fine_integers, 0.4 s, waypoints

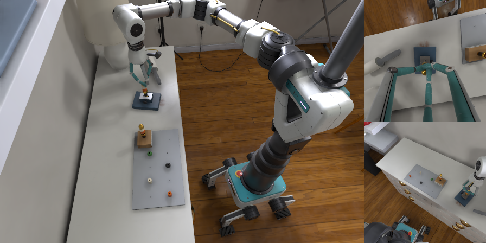R 518 -403 935, -1 0 -100, 79 62 0, 10, tips 0 -10 197, 5 -10 195, 13 4 193. Camera 533 337 1689, -14 -54 -83, -96 26 -1
51822,-40316,93488,-13744,-28172,-25,1021,0,-955,19717,521,-955,19544,1336,449,19254

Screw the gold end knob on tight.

52123,-40449,93461,-14060,-28127,-32,0,0,268,19356,-1407,-841,19018,1735,-995,18950
